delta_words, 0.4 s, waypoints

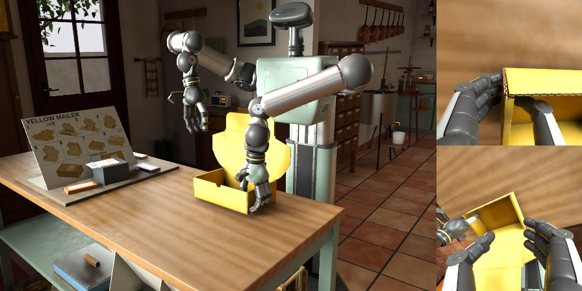R -70 255 1259, 16 98 -13, -47 20 86, 50, tips 0 -34 145, 23 33 147, 0 33 147, -23 33 147. L 96 476 1079, -8 100 6, -73 -10 68, 8, tips 0 5 144, 23 -20 146, 0 -20 146, -23 -20 146. Base. Camera 510, -1 25 97, 100 3 0

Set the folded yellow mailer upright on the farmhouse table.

R left 2 away 1 tipleft 1 open 1t500500500i500500499m500501500r500500499 L right 6 up 89 near 3 tipnear 1 ccw 1 open 12t500511499i500493500m500492500r500492500 B500500500
